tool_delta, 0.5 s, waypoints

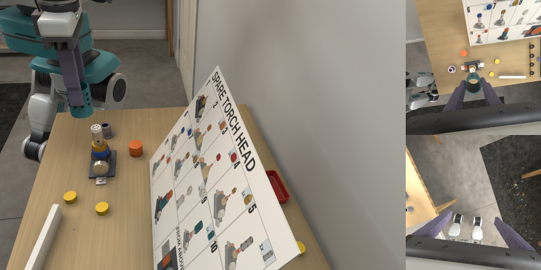R -673 268 692, 0 100 0, -95 0 32, 128. L -231 336 533, -1 100 0, 17 0 -98, 45. Base. Camera 547, 4 63 78, 100 -6 0

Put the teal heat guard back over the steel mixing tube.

R500500500 L520500531500501500490 B500500500
